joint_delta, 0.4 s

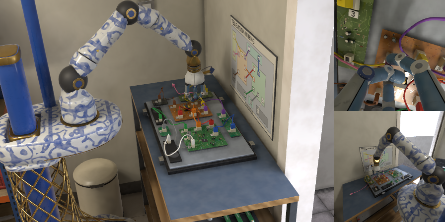R joints -21 46 -15 89 23 45 100, 580 120 68, 4 10 -99, -27 -96 -11, 11, tips 0 18 124, 9 -2 146, -12 5 149. Torso joints 591. Base. Camera 104 -1693 1053, 16 86 -49, 97 -22 -6

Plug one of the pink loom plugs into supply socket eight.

R498499504517499467486489t500499500i490503497m514495493 B500500500
